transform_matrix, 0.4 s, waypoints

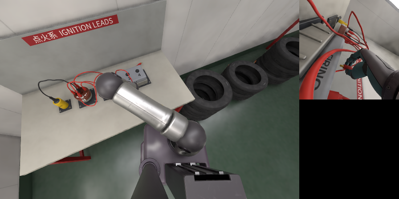R 505 470 151, 81 57 -14, -55 82 14, 10, tips 11 35 124, 24 58 126, 7 62 125, -10 43 56, -22 42 51. Base. Camera 3 156 837, 43 -1 -90, -2 -100 0
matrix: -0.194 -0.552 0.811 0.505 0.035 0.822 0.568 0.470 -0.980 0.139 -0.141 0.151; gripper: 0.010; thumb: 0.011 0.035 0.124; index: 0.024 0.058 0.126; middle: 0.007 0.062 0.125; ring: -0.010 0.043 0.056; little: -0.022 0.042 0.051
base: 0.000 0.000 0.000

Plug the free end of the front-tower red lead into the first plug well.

matrix: -0.245 -0.542 0.804 0.506 0.095 0.812 0.577 0.469 -0.965 0.217 -0.147 0.134; gripper: 0.000; thumb: 0.017 0.054 0.118; index: 0.022 0.049 0.123; middle: 0.006 0.054 0.122; ring: -0.010 0.043 0.055
